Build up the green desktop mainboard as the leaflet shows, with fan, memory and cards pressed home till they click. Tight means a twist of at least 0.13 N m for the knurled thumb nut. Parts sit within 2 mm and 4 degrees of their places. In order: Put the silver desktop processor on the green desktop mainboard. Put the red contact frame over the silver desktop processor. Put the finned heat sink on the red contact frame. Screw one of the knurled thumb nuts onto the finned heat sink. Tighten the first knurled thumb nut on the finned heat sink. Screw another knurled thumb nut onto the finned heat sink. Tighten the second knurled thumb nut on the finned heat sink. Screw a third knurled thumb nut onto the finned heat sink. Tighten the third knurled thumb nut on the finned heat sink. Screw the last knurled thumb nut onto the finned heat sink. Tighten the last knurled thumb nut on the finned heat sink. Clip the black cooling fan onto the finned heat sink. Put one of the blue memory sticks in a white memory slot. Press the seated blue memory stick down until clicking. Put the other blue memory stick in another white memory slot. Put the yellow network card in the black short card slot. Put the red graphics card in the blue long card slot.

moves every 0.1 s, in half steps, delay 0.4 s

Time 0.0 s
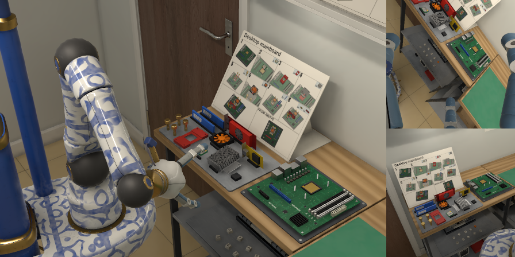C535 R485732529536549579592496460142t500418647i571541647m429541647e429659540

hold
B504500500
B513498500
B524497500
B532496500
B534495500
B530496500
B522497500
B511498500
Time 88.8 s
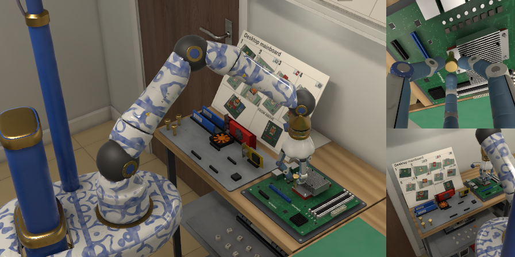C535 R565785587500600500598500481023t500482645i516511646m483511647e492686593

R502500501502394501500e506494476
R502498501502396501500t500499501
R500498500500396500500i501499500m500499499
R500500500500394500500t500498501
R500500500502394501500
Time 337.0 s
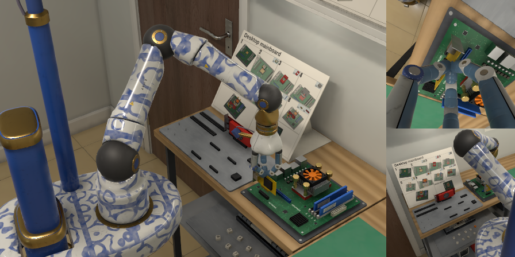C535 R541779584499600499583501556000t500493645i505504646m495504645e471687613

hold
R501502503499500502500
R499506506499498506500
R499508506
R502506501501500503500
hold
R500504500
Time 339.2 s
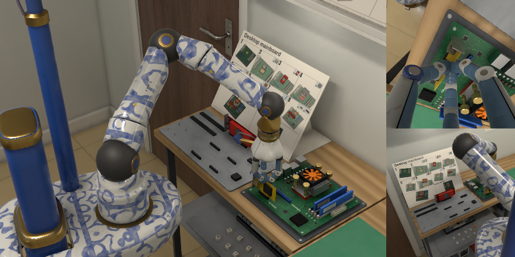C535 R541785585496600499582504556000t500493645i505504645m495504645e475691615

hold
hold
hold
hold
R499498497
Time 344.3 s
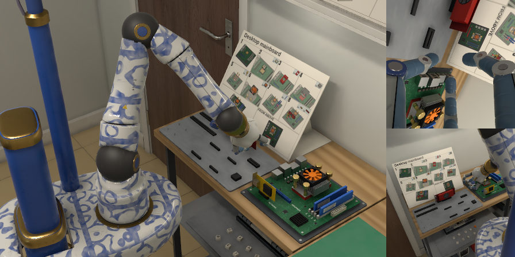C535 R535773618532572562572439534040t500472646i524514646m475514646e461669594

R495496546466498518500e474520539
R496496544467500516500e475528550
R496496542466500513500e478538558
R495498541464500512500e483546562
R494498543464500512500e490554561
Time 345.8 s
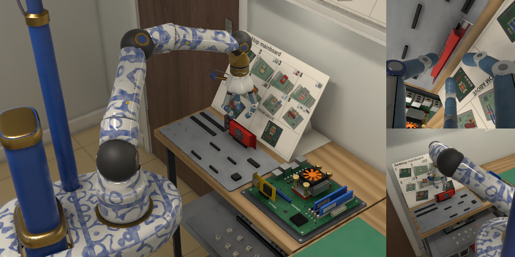C535 R527775657500600499584500555040t500472646i524514646m475514646e454696626

R499514497503496503500
R497530497502494505500
R499536497
R500534500501498503500e505516509
R500526500e503514508
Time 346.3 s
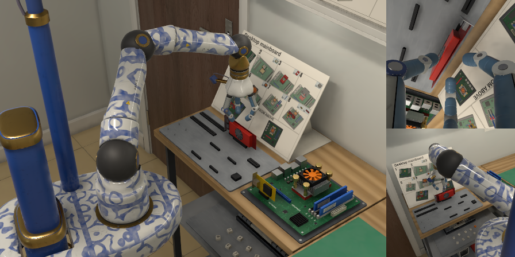C535 R527778657500600500583500555040t500472646i524514646m475514646e454697627

R501518498
R501510498
hold
hold
hold
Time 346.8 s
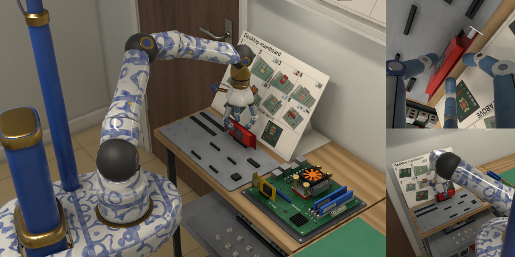C535 R527786657497600501582502557040t500472646i524514646m475514646e456700628

Rt500504500i496498500m504498500
hold
Rt500504500i496498500m504498500
Rt500504500i496498500m504497500
Rt500504500i496498500m504497500
Rt500504500i496498500m504497500
Rt500504500i496498500m504498500
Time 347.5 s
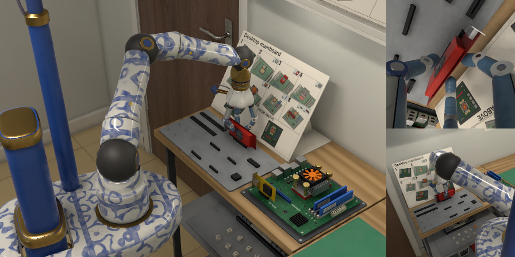C535 R527787657497600501582502557035t500475646i522512646m478513646e456701628

Rt500504500i496497500m504498500
Rt500499500i496497500m501500500
Rt500499500i495497500
Ri495496500m499500500
Ri494496499
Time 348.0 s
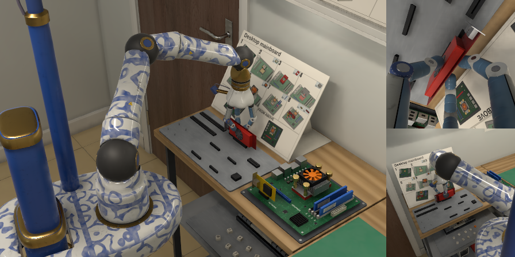C535 R527787657497600501582502557023t500481646i516510647m483510647e456701628

Ri494496499
Ri493495499
hold
Rt500502499i497497498m501499499
Rt500514494i484489488m516491491
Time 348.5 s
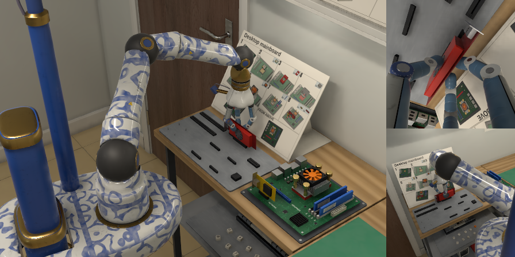C535 R527787657497600501582502557020t500479647i512508648m484510647e456701628

Rt500525487i471482475m528484480
Rt500531480i465477464m533481472
Rt500531480i470478468m525483478
Rt500530481i470478469m526482476
Ri471477469m526482476
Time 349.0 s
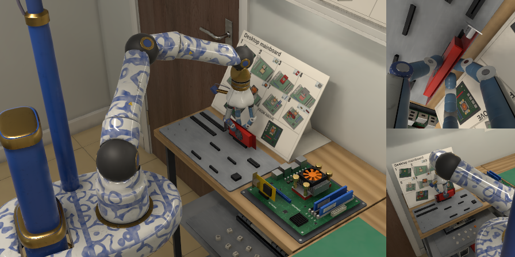C535 R527787657497600501582502557014t500480647i507507647m487508645e456701628

hold
hold
R498486499
R499472497
R502458490
R507452479
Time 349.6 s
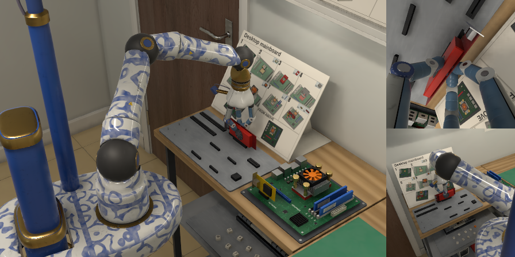C535 R527787657497600501582502557007t500482646i503506645m493507642e456701628

R514450465
R518450449498500499500i472476469e502474481
R524456432e505476480
R528466418e512474477
R532478409497502501500
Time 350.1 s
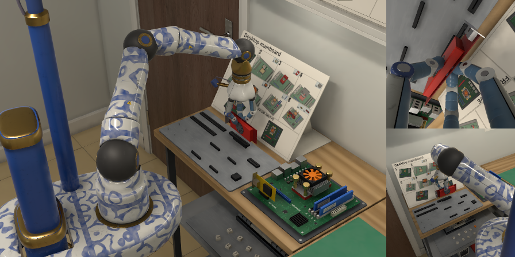C535 R528778654497600501582502557007t500482646i503506645m493507642e455696626

R534484405
R534488405498500499500
R534492405496500498500e527486479
R535494406i473475470e530494483
R535496406e536494479
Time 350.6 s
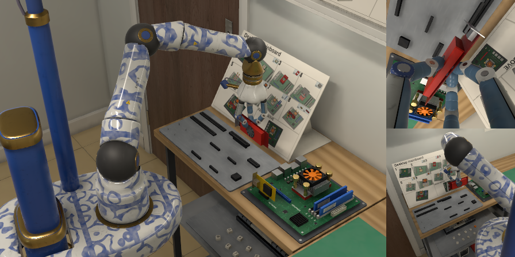C535 R535769633498600500582502557007t500482646i503506645m493506642e458689619

R534496404e537494477
R532498405498500499500
R532498409496500498500
R531500415
R522516435
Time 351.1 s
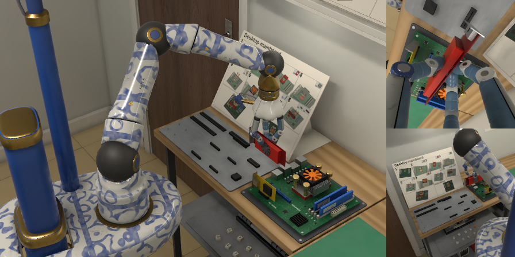C535 R545767607498600499582502557007t500482646i503506645m493506642e466684613

R513534462e527516499
R505544485
R502546496i473474470
R500538500
R498528499
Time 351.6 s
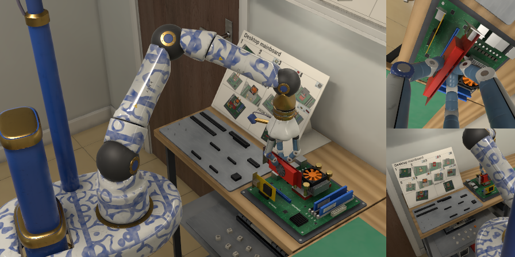C535 R553770585498600498582502557007t500482646i503506645m493506642e477683606

R498514499
hold
R500498500t499530480i474473470
hold
hold
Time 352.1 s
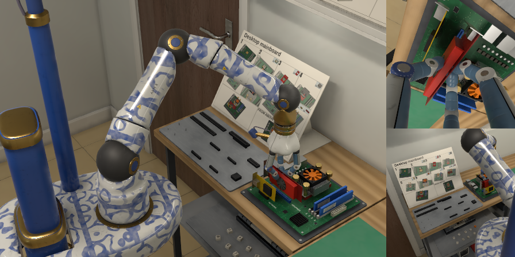C535 R553780584498600498582503557007t500482646i503506645m493506642e481688607

R502504501498498504500
R503508503497498507500
R503508503498498505500
R502506501t499530480i475473471
R498506499
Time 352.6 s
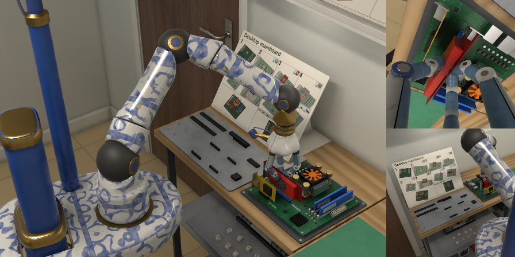C535 R553780584498600497582503557007t500482646i504506645m494506642e481688607

R500506500
R500504500
R500504500
R500506500
R500508500
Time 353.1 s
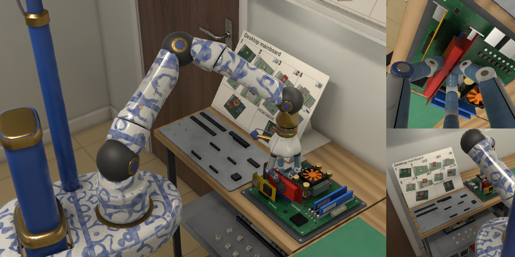C535 R553783584495600496581506558007t500482645i504506645m494506642e483690608

R500508500
R500510500
R500510500t499531480i476473472
R497512501
R497514501
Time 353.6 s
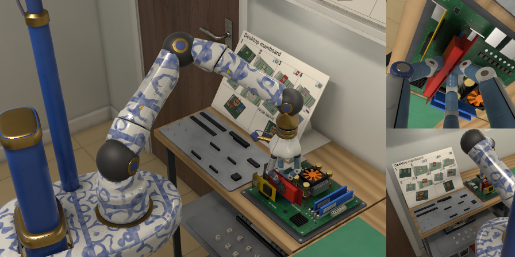C535 R553784584495600496581506558007t500482645i504506645m494506642e484691608

R499516502
R499516502
R497516503
R497518503
R498520504t500530482i469479468
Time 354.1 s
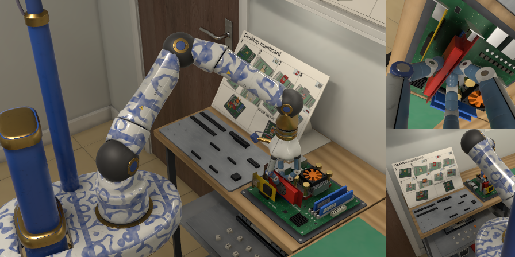C535 R554784584496600496581506558007t500482645i504506645m494506642e484691608

R499520502e505514509
R500520500
R500522500
R502524501
R502500501
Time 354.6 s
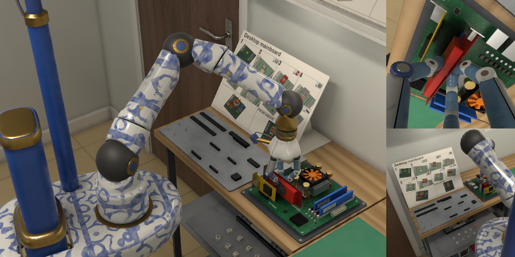C535 R553785584496600496581506558007t500482645i503506645m494506642e484691608

Rt500529482
hold
hold
hold
hold
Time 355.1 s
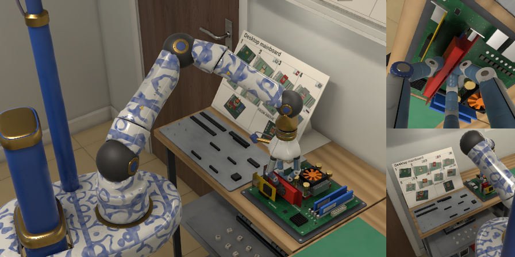C535 R553785585495600496581506558007t500482645i503506645m494506642e484692609

R501500498
R501498498
R503494499
hold
R501494498
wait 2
R500498500
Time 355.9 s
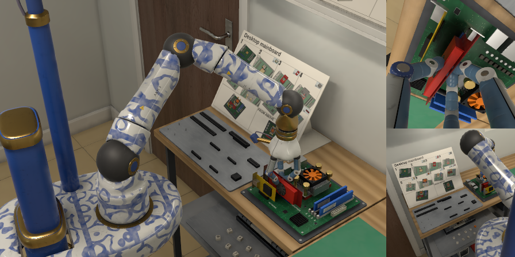C535 R553785585495600496581506558007t500482645i503506645m494507642e484691608

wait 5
Ri470478468
Ri471478468m524482476
Rt500528484i472479470m523483478
R500500500t500514493i486488488m510491491
Rt500499500i503500500m497500500
Ri504500500m496501500
Rt500499500i505501500m495501500
Rt500499499m496501500
Rt500498499i504501500m496501500
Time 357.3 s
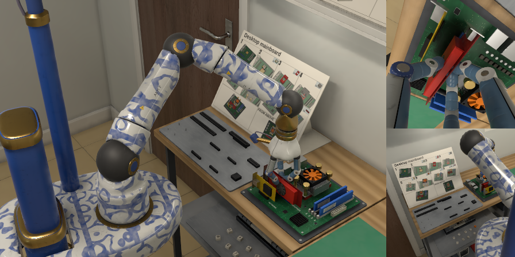C535 R553785585495600496581506558007t500482645i503506645m494506642e484691608

Rt500495500i510503501m494503502
Rt500495501i513504501m493503503
Rt500497501i510503501m494502503
Rt500501501m496501503
Rt500503501
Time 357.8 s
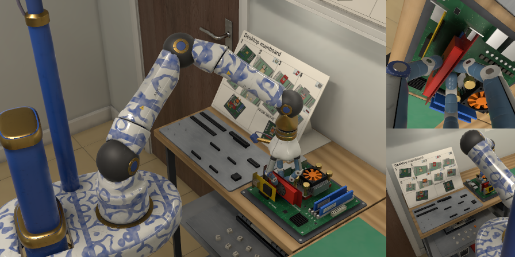C535 R553785585495600496581506558016t500478645i508508645m488508642e484691608

hold
Rt500502500
R500490500i499500501
R500476500
R501466498i499500500
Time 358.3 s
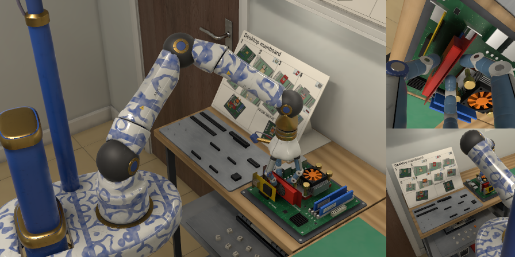C535 R553785585495600496581506558032t500475647i520512646m480511646e484691608

R501462498
R500464500
R500468500
R500478500
hold
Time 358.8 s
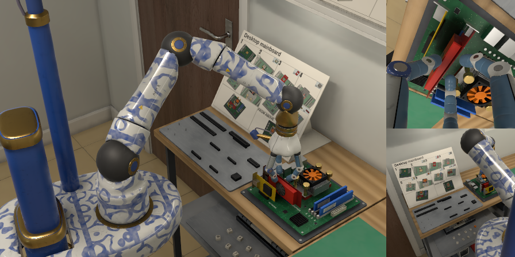C535 R553781584496600496581506558030t500477647i520512647m480511647e483689607

hold
R500496500501500498500i501500500
R494476499497500488500t500494500i506503500m495503500e466484507
R486454498494500475500t500488500i510506500m490506500e431466506
R479446497492500468500t500484500i514508500m486508500e411456502
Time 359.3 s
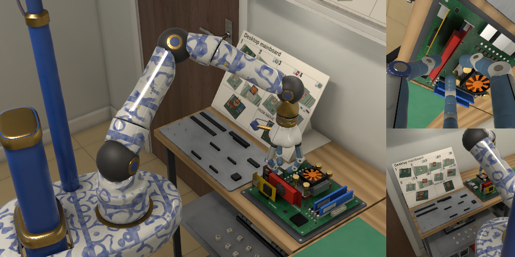C535 R553774584496600496581506558030t500477647i520512646m480511647e481686606

R480448495492498464500t500486500i513508500m487508500e404458499
R482452496492498464500i509505500
R479452497492500464500
R474456495490500463500
R468462494490500465500
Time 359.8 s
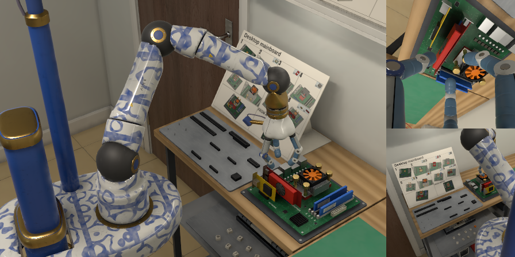C535 R551766584512599493581495558051t500466647i528517647m472516647e468680606

R458474492490500465500
R452488489491500467500
R455496488494500475500
R467500490495500482500
R485500495
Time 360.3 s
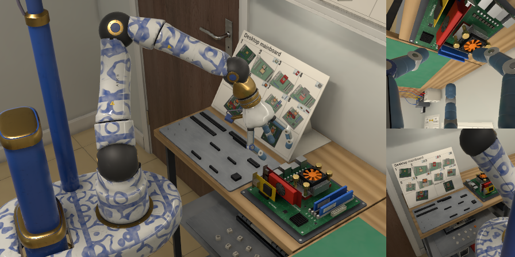C535 R546753583545588487575471560070t500457647i537521647m463521647e441673605

R495500498499502497500
hold
hold
R523500493499500506500
R547500484501500512500e570480494
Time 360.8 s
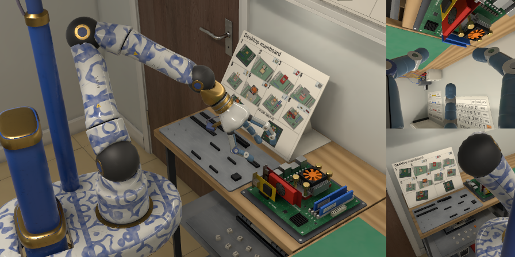C535 R536751580562576483567459562070t500457647i537521647m463521647e422676605

R565502477506500516500e592476484
R573500474507500519500e609476477
R582502469507500523500e625482471
R590506466509500528500e638498472
R595516464511500529500e644520477
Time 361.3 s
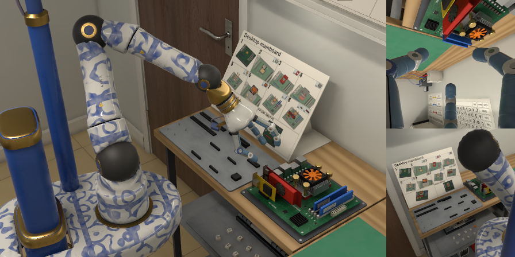C535 R541751578559579482569462562070t500457647i537521647m463521647e429674605

R593528465510500531500e649540481
R582548469510500531500e642554481
R566568475511500529500e629566477
R550582481511500529500e613572474
R540588485510500526500e598572472
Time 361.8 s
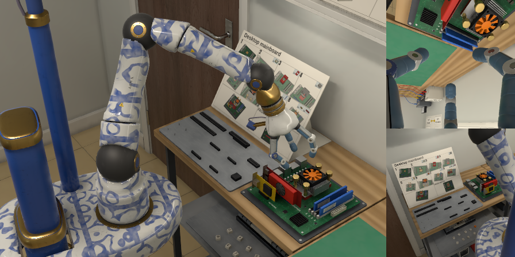C535 R563754570538592488577475559070t500457647i537521647m463522647e464673599

R529584489508500521500e578566473
R519578493507500519500e560560479
R511566496506500511500e541548486
R507554499504500506500
R502540501
